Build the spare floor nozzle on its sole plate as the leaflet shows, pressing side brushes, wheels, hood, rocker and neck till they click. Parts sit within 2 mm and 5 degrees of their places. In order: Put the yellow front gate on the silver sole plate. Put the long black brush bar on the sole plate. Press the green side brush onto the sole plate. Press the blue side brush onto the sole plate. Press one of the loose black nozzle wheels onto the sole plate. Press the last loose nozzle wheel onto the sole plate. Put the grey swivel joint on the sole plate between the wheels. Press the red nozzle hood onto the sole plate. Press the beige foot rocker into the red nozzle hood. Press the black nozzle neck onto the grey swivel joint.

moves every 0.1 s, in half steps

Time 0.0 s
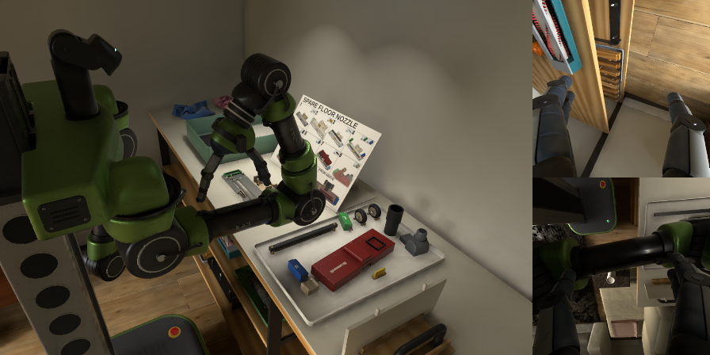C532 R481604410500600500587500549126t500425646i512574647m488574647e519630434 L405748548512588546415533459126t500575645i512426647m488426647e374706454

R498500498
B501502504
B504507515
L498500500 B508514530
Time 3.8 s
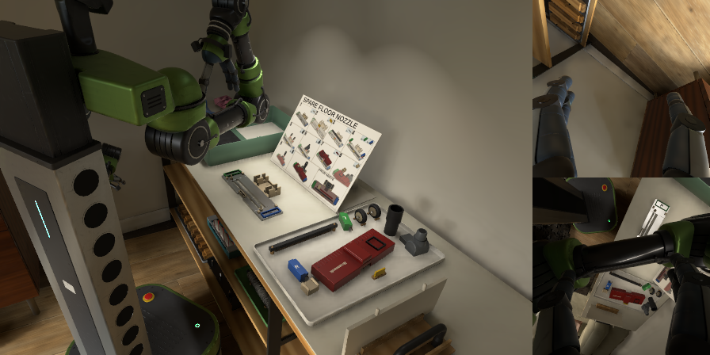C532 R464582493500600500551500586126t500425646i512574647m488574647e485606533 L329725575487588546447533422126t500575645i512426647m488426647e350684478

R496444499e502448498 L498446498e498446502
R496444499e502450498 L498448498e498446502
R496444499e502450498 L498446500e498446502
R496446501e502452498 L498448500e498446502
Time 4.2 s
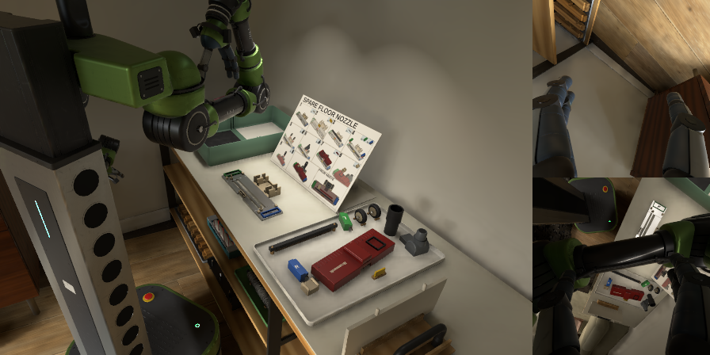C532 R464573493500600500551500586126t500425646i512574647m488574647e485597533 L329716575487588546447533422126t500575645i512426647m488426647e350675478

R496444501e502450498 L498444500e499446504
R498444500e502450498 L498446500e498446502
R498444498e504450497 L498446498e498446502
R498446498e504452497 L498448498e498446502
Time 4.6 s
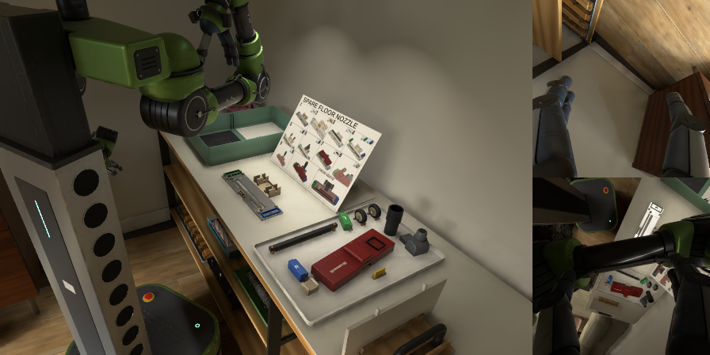C532 R464564493500600500551500586126t500425646i512574647m488574647e485588533 L329707575487588546447533422126t500575645i512426647m488426647e350666478

R496444499e502450498 L498444498e498446502
R496444499e502450498 L498446500e499446504
R496442499e502448500 L498444500e499446504
R496444499e502450498 L498446500e499446504
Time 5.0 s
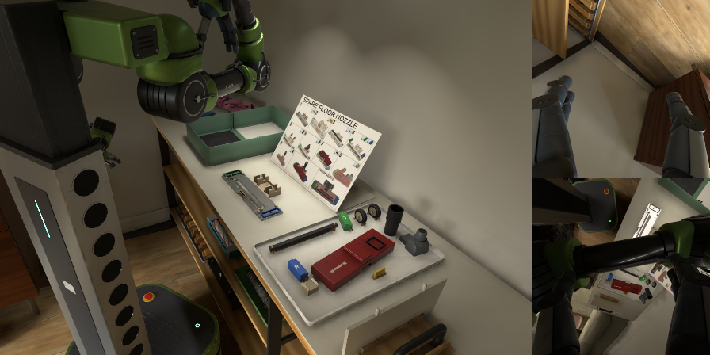C532 R464555493500600500551500586126t500425646i512574647m488574647e485579533 L329698575487588546447533422126t500575645i512426647m488426647e350657478

R496442499e502448498 L498444498e499446504
R496446499e502450498 L498446498e498446502
R496448499e502454498 L498448498e498446502
R496448499e502454498 L498448500e499446504
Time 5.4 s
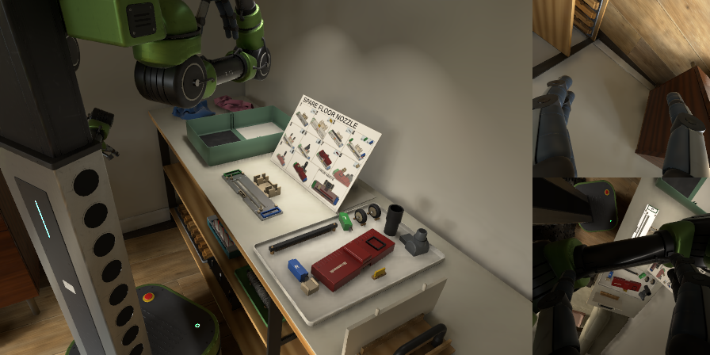C532 R464545493500600500551500586126t500425646i512574647m488574647e485570533 L329688575487588546447533422126t500575645i512426647m488426647e350648478

R496446501e502450498 L498446500e499446504
R496444501e502450498 L498446500e499446504
R496442499e502448498 L498444498e499446504
R496444499e504450497 L498446498e499446504
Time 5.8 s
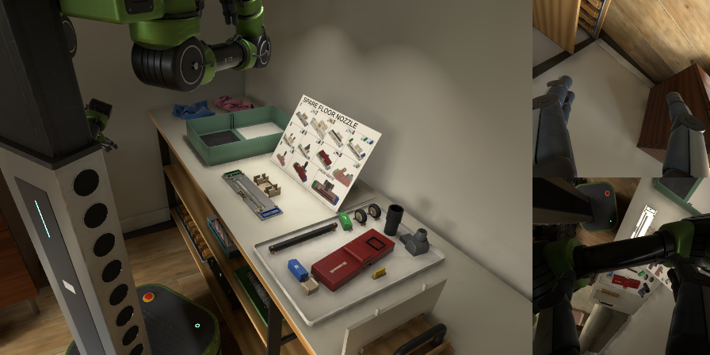C532 R464537493500600500551500586126t500425646i512574647m488574647e485561533 L329680575487588546447533422126t500575645i512426647m488426647e350639478

R496444499e504450497 L498446498e499446504
R496446499e502452498 L498446500e499446504
R496442499e502448498 L496444501e499446504
R496444499e502450498 L496446501e499446504
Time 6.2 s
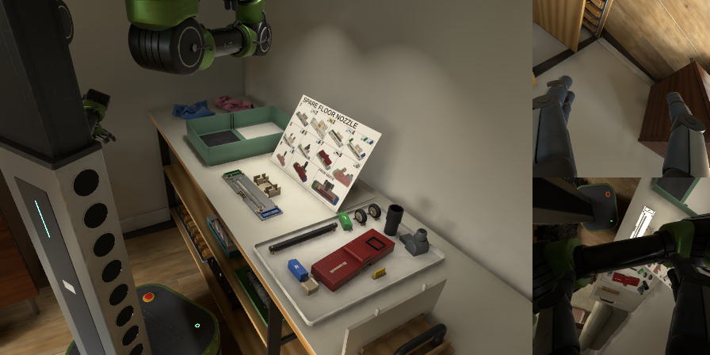C532 R464527493500600500551500586126t500425646i512574647m488574647e485552533 L329670575487588546447533422126t500575645i512426647m488426647e350630478

R496444499e504450497 L496446499e499446504
R496448499e504454497 L498450498e498446502
R496454499e501460496 L498454498e498446502
R496462499e501468496 L498464498e498452502
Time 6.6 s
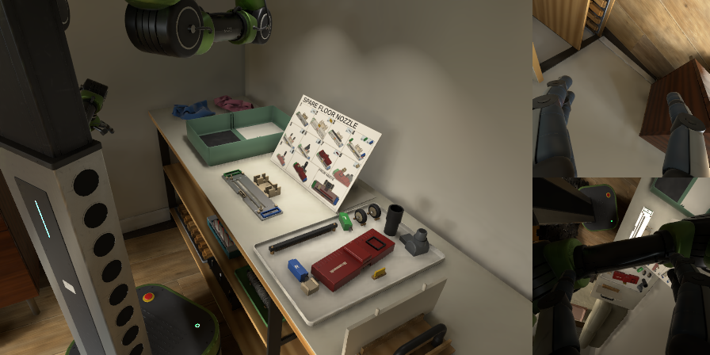C532 R464518493500600500551500586126t500425646i512574647m488574647e485543533 L329662575487588546447533422126t500575645i512426647m488426647e350621478

R496472499e502478498 L498472498e498464502
R496480501 L498482498e498478502
L498490500
hold
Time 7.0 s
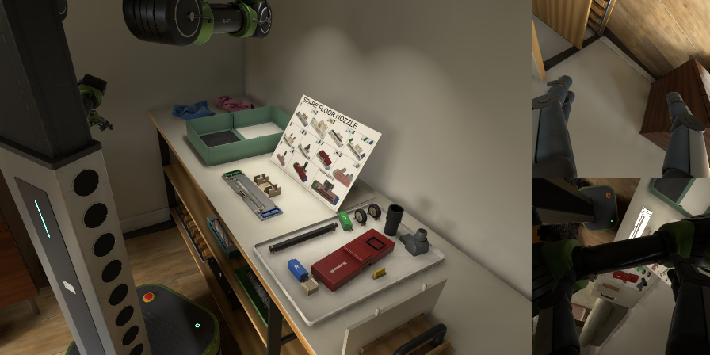C532 R464515493500600500551500586126t500425646i512574647m488574647e485540533 L329658575487588546447533422126t500575645i512426647m488426647e350616477

hold
R496498499
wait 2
R498496498498504502500t500506500i500494500m500494500
R502494502495508505500t500512500i500488500m500488500
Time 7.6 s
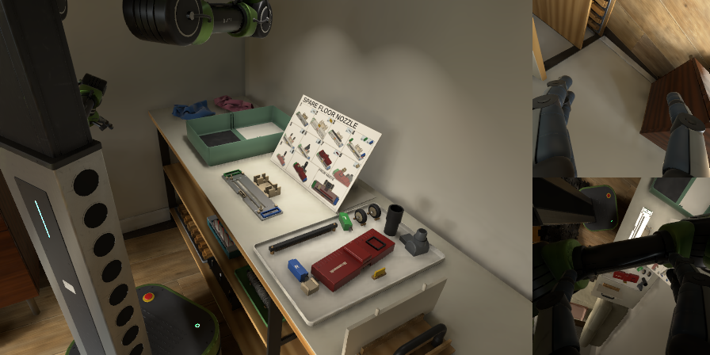C532 R464514493500600500551501586126t500427646i512572647m488572647e485539533 L329658575487588546447533422126t500575645i512426647m488426647e350616477

R511490505487514510500t500511500i500489500m500489500
R517488508480520517500t500511499i500490499m500490499
R528484512471530526500t500511500i500489500m500489500
R538480515464540535500t500511500i500489500m500489500
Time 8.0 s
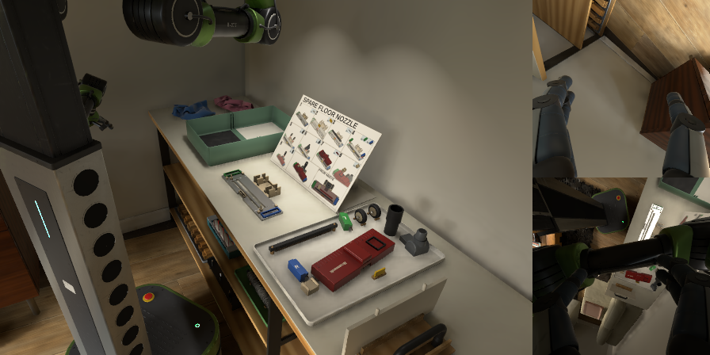C532 R468512495488599488561517577094t500444646i512555647m488555647e491543529 L329658575487588546447533422126t500575645i512426647m488426647e350616477

R555480521458548546500t500512500i500488500m500488500
R570480525455556554500t500511500i500489500m500489500
R584484525454562563500t500511500i500489500m500489500
R596490526454566568500t500512500i500488500m500488500
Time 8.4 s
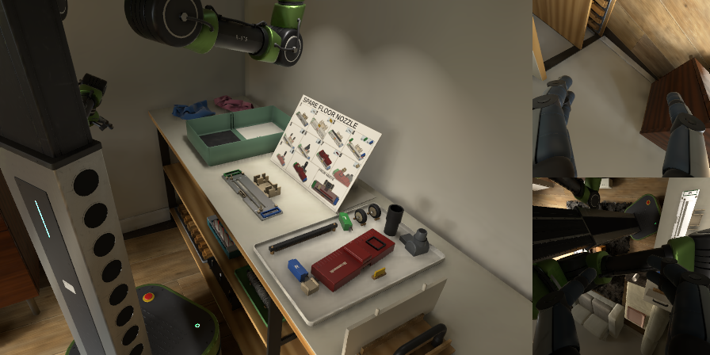C532 R477509498458587474570550552070t500456646i512543647m488543647e506554514 L329658575487588546447533422126t500575645i512426647m488426647e350616477

R606496521459566574500t500512500i500488500m500488500
R613502517465566575500t500512500i500488500m500488500
R620510511472568576500t500512500i500488500m500488500
R624516506478568576500t500513500i500488500m500488500
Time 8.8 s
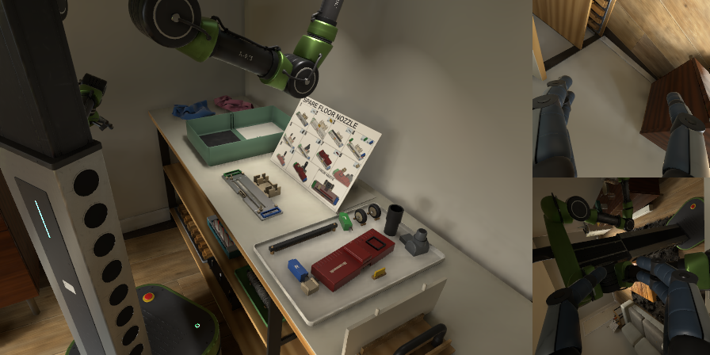C532 R497508502414549485548587508038t500472646i512527647m488527647e515569493 L329658575487588546447533422126t500575645i512426647m488426647e350616477

R627522498484568577500t500513500i500487500m500487500
R630526491489568574500t500504499i500497499m500497499
R631530483495568573500t500514494i500488496m500488496
R632534477499570571500t500503499i500498499m500498499
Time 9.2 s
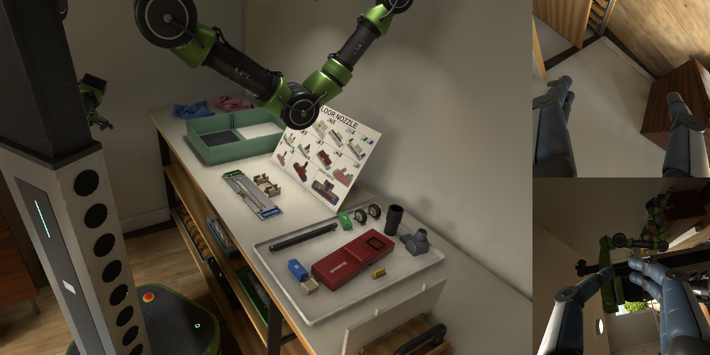C532 R519512501402508520507599492013t500486643i512516645m488516645e515582473 L329658575487588546447533422126t500575645i512426647m488426647e350616478

R631538471503570570500t500513495i500490497m500490497
R628540463507572568500t500519491i500485494m500485494
R626542457511572565500t500498501i500501501m500501501
R623542450512574561500t500502500i500497500m500497500
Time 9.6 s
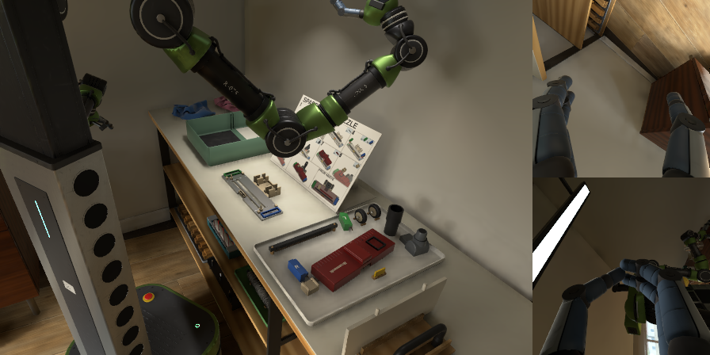C532 R542518496422472556467594501000t500494640i512509643m488509643e507594458 L329658575487588546447533422126t500575645i512426647m488426647e350616478

R620540444514576559500t500487506i500508504m500508504
R615540439515576556500
R608540433515576554500t500492504
R602538428515576554500i500502501m500502501
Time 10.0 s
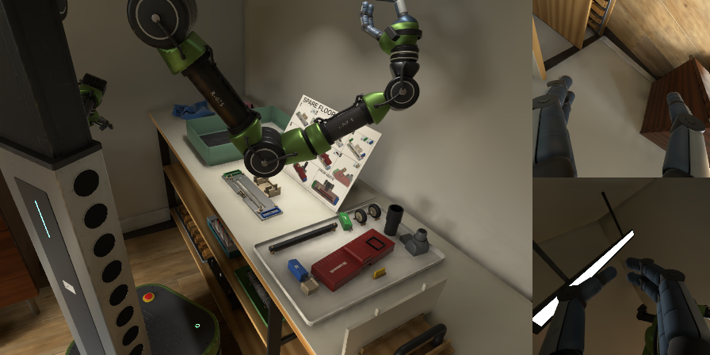C532 R563524487466448578445578528013t500485645i512515646m488515646e496604449 L329658575487588546447533422126t500575645i512426647m488426647e350616478

R593536423515578554500
R586536420515578553500
R574534420513576555500
R566536421511574555500
